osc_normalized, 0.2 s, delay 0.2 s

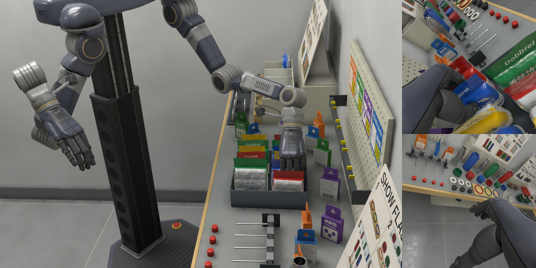R 291 -446 1108, 0 -1 -100, 100 0 0, 96, tips 15 -12 123, 21 106 124, 4 106 125, -13 107 122, -28 104 102. L 626 57 898, 0 0 -100, -48 87 0, 10, tips 16 -34 124, 20 -59 125, 4 -58 125, -13 -56 122, -28 -56 110. Base. Camera 1258 -972 1708, -61 63 -48, 75 65 -9

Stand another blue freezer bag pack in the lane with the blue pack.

[0.000, 0.000, 0.000, 0.000, 0.000, 0.000, -1.00, 0.000, 0.000, 0.000, 0.000, 0.000, 0.000, 0.000, 0.000, 0.000, 0.000, 0.000, 0.000, 0.000, 0.000, 0.000, 0.002, -0.002, 0.207, 0.000, 0.000, 0.000, 1.00, 0.000, 0.000, 0.000, 0.000, 0.000, 0.000, 0.000, 0.000, 0.000, 0.000, 0.000, 0.000, 0.000, 0.000, 0.000, 0.000, 0.000, 0.000]
